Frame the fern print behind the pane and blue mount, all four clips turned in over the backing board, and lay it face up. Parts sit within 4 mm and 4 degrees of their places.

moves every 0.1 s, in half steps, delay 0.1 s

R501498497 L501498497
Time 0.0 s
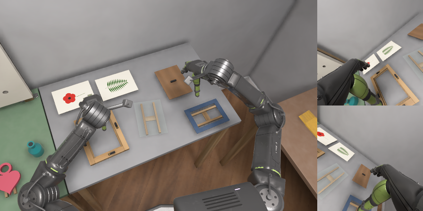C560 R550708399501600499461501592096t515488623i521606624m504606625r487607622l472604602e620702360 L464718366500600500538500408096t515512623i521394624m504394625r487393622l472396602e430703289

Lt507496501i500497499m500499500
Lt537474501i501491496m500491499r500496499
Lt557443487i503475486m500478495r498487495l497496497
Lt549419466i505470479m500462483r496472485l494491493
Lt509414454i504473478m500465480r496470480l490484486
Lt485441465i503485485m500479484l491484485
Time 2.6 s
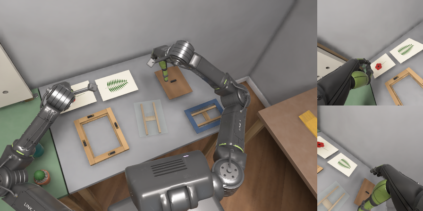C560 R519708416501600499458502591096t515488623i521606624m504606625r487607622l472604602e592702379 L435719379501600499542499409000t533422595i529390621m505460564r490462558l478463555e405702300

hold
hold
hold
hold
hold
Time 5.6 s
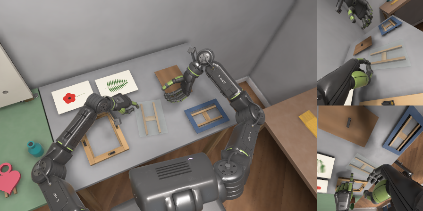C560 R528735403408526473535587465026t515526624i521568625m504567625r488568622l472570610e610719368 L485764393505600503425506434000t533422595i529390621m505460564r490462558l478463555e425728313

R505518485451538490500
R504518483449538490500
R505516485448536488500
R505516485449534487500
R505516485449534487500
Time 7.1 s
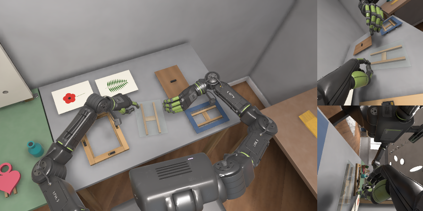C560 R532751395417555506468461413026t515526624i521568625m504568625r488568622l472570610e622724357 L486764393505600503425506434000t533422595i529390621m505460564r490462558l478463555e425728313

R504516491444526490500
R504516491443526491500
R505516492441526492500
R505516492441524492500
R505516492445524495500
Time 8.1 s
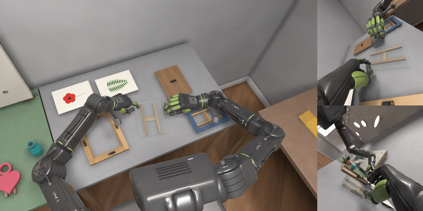C560 R535760392423561484440421489026t515526624i521568625m504568625r488568622l472570610e628725350 L486764393505600503425506434000t533422595i529390621m505460564r490462558l478463555e425728313

hold
R499496498
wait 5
R500496496 L498496497
L497496495
R498496497
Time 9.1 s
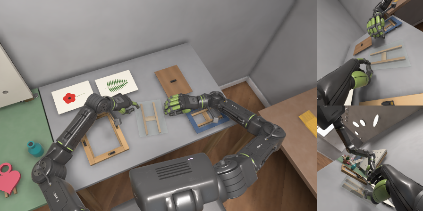C560 R535759391423561484440421489026t515526624i521568625m504568625r488568622l472570610e628724350 L485764392505600503425506434000t533422595i529390621m505460564r490462558l478463555e425728313

hold
hold
R497500499 L498516501
R497502502 L497532502
R497502502 L497532499
L499522498
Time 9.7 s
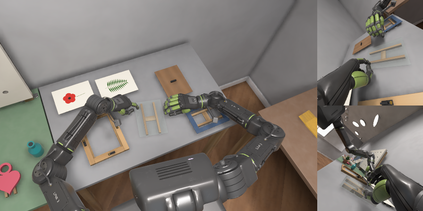C560 R534760392423561484440421489026t515526624i521568625m504568625r488568622l472570610e628725351 L485768393505600503425506434000t533422595i529390621m505460564r490462558l478463555e426730312

L499516498
L499514498501500502500
L498510497
hold
L499500498
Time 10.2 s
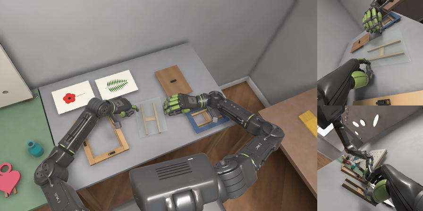C560 R534760392423561484440421489026t515526624i521568625m504568625r488568622l472570610e628725351 L485772393505600503425506434000t533422595i529389621m505460564r490462558l478463555e426732311

Li500501501
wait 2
R486504497502498499500t500505500i500496500m500496500r500495500l500495500
R473510495
R471510495i500495500m500496500r500494500l500494499
R475508494t500504500i500495500m500495500r500494500l500493499 Li500501500
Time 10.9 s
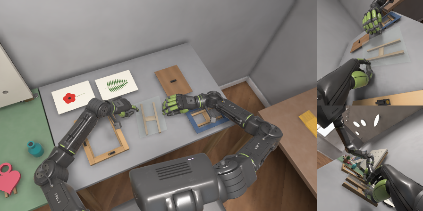C560 R531762392423562483439421488019t515530624i521564625m504564625r488563622l472565610e625728352 L485772393505600504425506434000t533422595i529390621m505460564r490462558l478463555e426732311

R482504495i500495500r500494500
R490500495t500504500i500495500m500495500r500494500l500495500
R496498498t500504500i500495500m500495500r500494500l501496500
Rt500504500i500495500m500495500r500494500l501496500
Rt500504500i500495500m500495500l500495500
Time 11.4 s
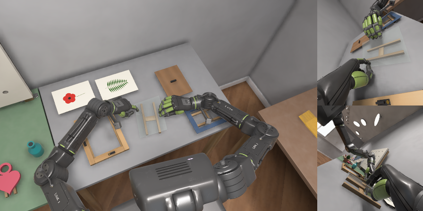C560 R527763391423562483439421488006t515535624i521556626m504557625r487554622l472557609e624729352 L485772393505600504425506434000t533422595i529390621m505460564r490462558l478463555e426732311

Rt500504500i500495500m500495500
Rt500501500i500499500m500500499l500496500
Rt500507497i500497498m500500499r500498499
Rt501514495i499494497m500498499r500497499 Li500502501
Rt502517493i499492496m500497498r501496498
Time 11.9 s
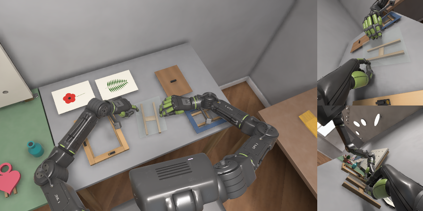C560 R527763391423562483439421487000t515538624i521553625m504554625r487551622l472551609e624729352 L485772393505600504425506434000t533422595i529390621m505460564r490462558l478463555e426732311

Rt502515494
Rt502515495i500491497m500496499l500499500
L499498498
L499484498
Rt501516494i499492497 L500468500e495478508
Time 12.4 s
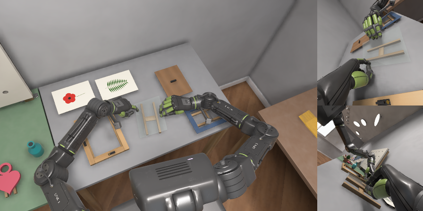C560 R527763391423562483439421487000t516538624i522552625m504552625r488551622l472550609e624729352 L485771393505600503425506434000t533422595i529391622m505460564r490462558l478463555e426731312

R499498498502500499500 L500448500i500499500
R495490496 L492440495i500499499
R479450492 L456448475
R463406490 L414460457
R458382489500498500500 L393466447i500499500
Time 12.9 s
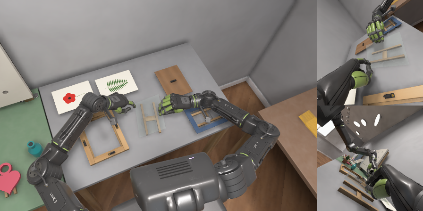C560 R522750390424562484439422487000t516540624i521553626m504552625r488550621l472550609e625725353 L473758388504600504425506434000t533422595i529391621m505460564r490462558l478463555e419725308

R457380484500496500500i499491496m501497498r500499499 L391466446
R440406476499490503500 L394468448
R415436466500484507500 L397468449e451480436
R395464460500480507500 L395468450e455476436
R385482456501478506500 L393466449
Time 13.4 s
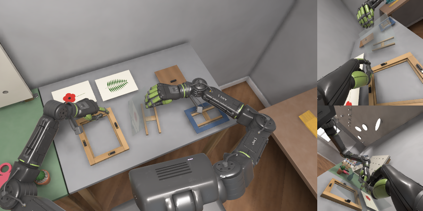C560 R504732384424560475443420480000t516540624i521553626m505552625r488550621l472550609e615724363 L447751376504600504425506434000t533422595i529390621m505460564r490462558l478463555e404721290

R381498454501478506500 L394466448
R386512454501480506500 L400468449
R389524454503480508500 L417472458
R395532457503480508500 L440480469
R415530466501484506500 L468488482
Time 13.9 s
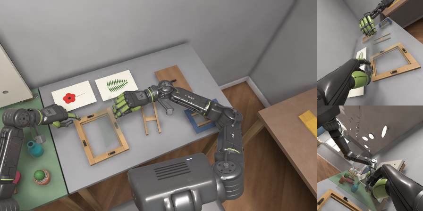C560 R473736371427556461453417468000t516540624i521553626m505552625r488550621l472550609e586733371 L423743364505600504425506434000t533422595i529390621m505460564r490462558l478463555e398717277

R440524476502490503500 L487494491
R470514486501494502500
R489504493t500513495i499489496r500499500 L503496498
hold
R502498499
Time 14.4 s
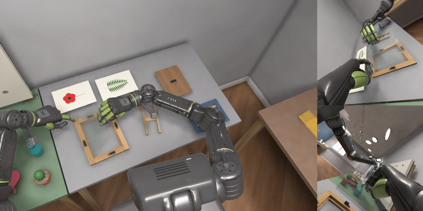C560 R464740368429555457456417465000t516540624i522553626m505552625r487551622l472550609e576735372 L421743363504600503425505434000t533422595i529390621m505460564r490462558l478463555e397716276

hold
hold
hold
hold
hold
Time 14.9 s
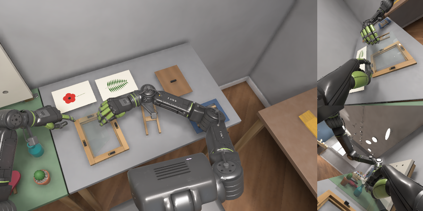C560 R464740368429555457456417465000t516540624i522553626m505552625r487551622l472550609e576736372 L421743363504600503425505434000t533422595i529390621m505460564r490462558l478463555e397716276

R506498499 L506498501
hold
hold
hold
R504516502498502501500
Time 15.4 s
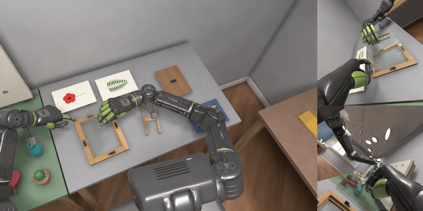C560 R465740368429555457456417465000t516540624i522553626m505552625r487551622l472550609e577736372 L421743364504600503425505434000t533422595i529390621m505460564r490462558l478463555e397716277

R505534504496504500500i498489495m500496497
R506532501
R504518500498502501500
R503506501
R501500502
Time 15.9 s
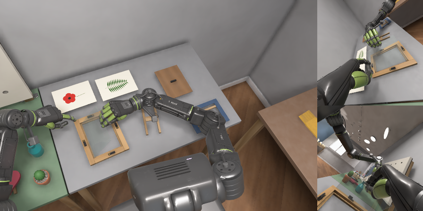C560 R465747369427554458456416469000t515540624i520553625m504552624r487550622l472550609e577739370 L421743364504600503425505434000t533422595i529390621m505460564r490462558l478463555e397716277

R497500502
R496500500
R496500500
R498500501
R502504496506500501500
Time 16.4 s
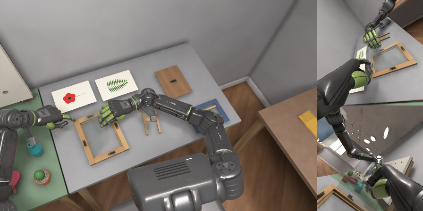C560 R464747369428554457456416468000t515540624i520553625m504552624r487550622l472550609e575739370 L421743364504600503425505434000t533422595i529390621m505460564r490462558l478463555e397716277

R505508490509500504500
R505508490508500505500
R507506493506500501500t500510497i500492497m500497499
R513506499508502490500t500503499i500497499m500499500r500499500
R521510503510506478500t500499500i500501500m500501500r500501500l500501500
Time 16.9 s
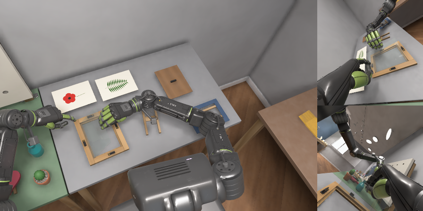C560 R465750368428558462455419463000t515539624i520553626m504552624r487550622l472550609e578739370 L421743364504600503425505434000t533422595i529390621m505460564r490462558l478463555e397716277

R519514504511506472500t500497500i500503500m500503500r500504500l500504500
R517516504511506472500t500496500i500505500m500505500r500506500l499505500
R514520503511506472500t500483500i500518500m500517501r500519500l500520500
R512522504511504472500t500480500i500519500l499520501
R507524503511504472500m500515501r501511500
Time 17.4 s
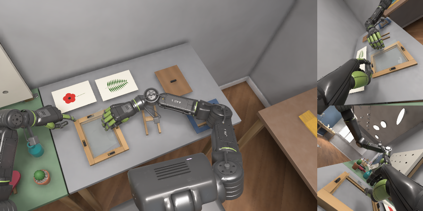C560 R470756370444578472434438458030t515524624i520570626m504567625r487567622l471568610e582728375 L421743364504600503425505434000t533422595i529390621m505460564r490462558l478463555e397716277

R504524502511506472500t500492500i501506500m500508500r500509500l501510500
R502526499511506472500t500498500r500506500
R500528496511504472500t500501500
R495524496511504472500t500502500
R493516497511506472500t500502500
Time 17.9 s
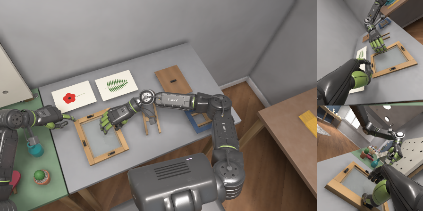C560 R470765370468593483417464457042t515518624i521575626m504575625r488576622l472578610e578717379 L421743364504600503425505434000t533422595i529390621m505460564r490462558l478463555e397716277

R506508499511504472500
R517502501511502476500
R517500504508500486500 L503496498
R507504500
R498504497502500499500
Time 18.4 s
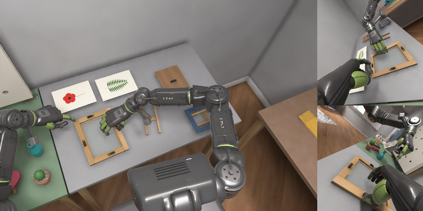C560 R473767371482598490412479456042t515518624i521575626m504575625r488576622l472578610e574708381 L421743364504600503425505434000t533422595i529390621m505460564r490462558l478463555e397716277

R490502492
R484502489
R484500489
R490498492
R497490495
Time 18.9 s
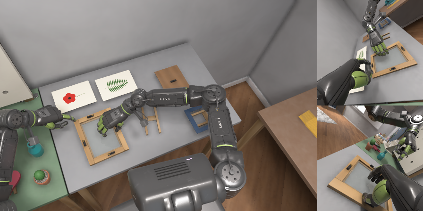C560 R470767369483598490412480456042t515518624i521575626m504575625r488576622l472578610e571707381 L421743364504600503425505434000t533422595i529390621m505460564r490462558l478463555e397716277

R502470499
R502450499
R502446499
R502456499
R502474499
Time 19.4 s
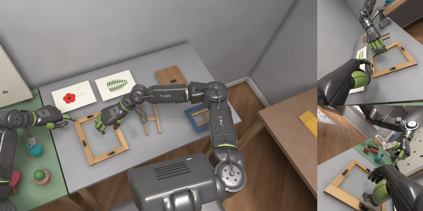C560 R469756369482598491412480456042t515518624i521575626m504575625r488576622l472578610e572701382 L421743364504600503425505434000t533422595i529390621m505460564r490462558l478463555e397716277

hold
hold
hold
B500500497
B500500488
B500500474
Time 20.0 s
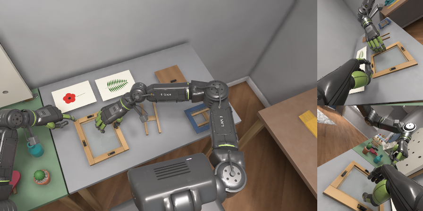C560 R471756370482598491411480458042t515518624i521575626m504575625r488576622l472578610e573701381 L423743366504600503423506436000t533422595i529390621m505460564r490462558l478463555e397716278

B500500460
B499500448
B499500439
B499500432
B500500426
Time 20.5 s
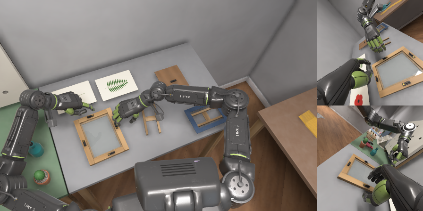C560 R491756379481598494405480476042t515518624i521575626m504575625r488576622l472578610e594701369 L444743383505600502413505451000t533422595i529390621m505460564r490462558l478463555e402716303

B499500424
B499500425
B499500427
B500501433
B500501442
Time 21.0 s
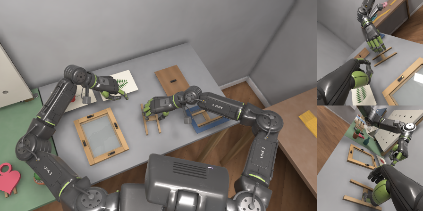C560 R522756383480598500402480502042t515518624i521575626m504575625r488576622l472578610e619701346 L478743401505600501403505477000t533422595i529390621m505460564r490462558l478463555e415716335

B499500452
B499500464
B500500477
hold
hold
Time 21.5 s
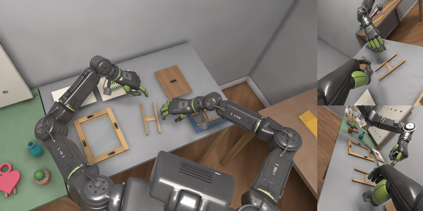C560 R536756383480598502403480514042t515518624i521575626m504575625r488576622l472578610e627701335 L493743405505600500401505489000t533422595i529390621m505460564r490462558l478463555e424716348

hold
hold
hold
hold
R553498490511514517500t500504500i500494500m500495500r500495500l500497500 L550516493500492500500
R601498484520530532500 L597534489500484500500
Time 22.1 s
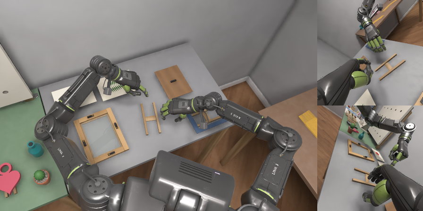C560 R536756383479598503403478514041t515519624i521575626m504575625r488575622l472578610e631702332 L493743405506600500401506488000t533422595i529390621m505460564r490462558l478463555e425717348

R624500479523540540500t500504500i500494500m500495500r500495500l500496500 L624542486501482502500
R612502479520542539500t500504500i500496500m500496500r500496500l500496500 L621540486501482502500
R598506483517544534500l500496500 L615542487500482500500
R585508485516544530500t500501500m500499500l500497500 L609540489502482499500
R565508487515540524500t500506499i500496499m500498500 L592532489502484499500
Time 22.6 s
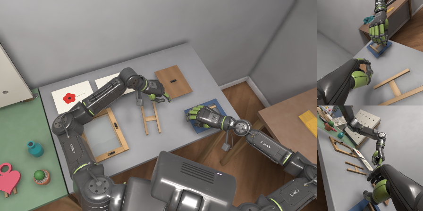C560 R564756379455583534427444540028t515524624i521567626m504568625r488568622l472571610e653717297 L525755402505600501404505472000t533422595i529390621m505460564r490462558l478463555e441724355

R552508489512534519500t500502500i500499500m500499500 L576526490502488499500e550514516
R544508491510532515500i500501500m499500500 L568524492502490499500e546510514
R540508492508530514500m500501500 L557520493502490499500
R537508491508530514500 L542514495500492500500
R537508491510532512500 L533512496499494498500
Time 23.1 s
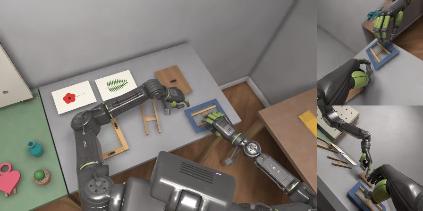C560 R578758378457570557454429553025t515527624i521567625m504567625r488568622l472570610e653731277 L545762400504600502408505461000t533422595i529390621m505460564r490462558l478463555e453728359

R535508492510532512500 L527510495502496499500
R532508491509530511500 L517506497
R526506493507524507500 L506500499500498500500
R514504496502514503500
R504500500501506502500e486516490
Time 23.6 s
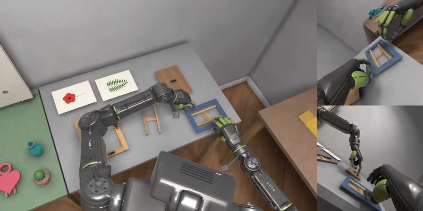C560 R587760377467562571473422556025t515527624i521567625m504567625r488568622l472570610e645744263 L550764399505600502409505459000t533422595i529390621m505460564r490462558l478463555e457729359

hold
hold
hold
R498498497
hold
hold
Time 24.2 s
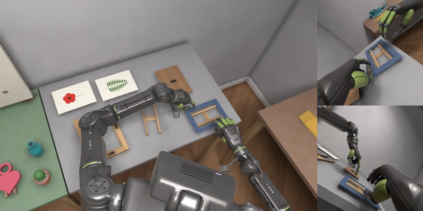C560 R587760377467562571474422556025t515527624i521567625m504567625r488568622l472570610e644745262 L550764399505600502409505459000t533422595i529390621m505460564r490462558l478463555e457729359

hold
L499498498
hold
R496498500 L497500499
hold
L494498499
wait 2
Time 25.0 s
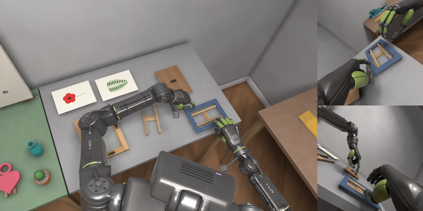C560 R587760377467562571474422556025t515527624i521567625m504567625r488568622l472570610e644745263 L549764399505600502409505459000t533422595i529390621m505460564r490462558l478463555e456729359

R496498500 L497514499
R494498501 L496530500499502498500
L494532499
L497522499
L499516498
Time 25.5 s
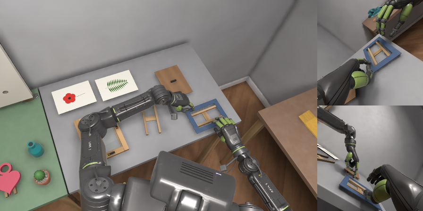C560 R586760377467562571474422557025t515527624i521567625m504567625r488568622l472570610e644746263 L549770400505600501409505459000t533422595i529390621m505460564r490462558l478463555e456732358

L499512498
L499508498
R497498499 L499504498
hold
hold
hold
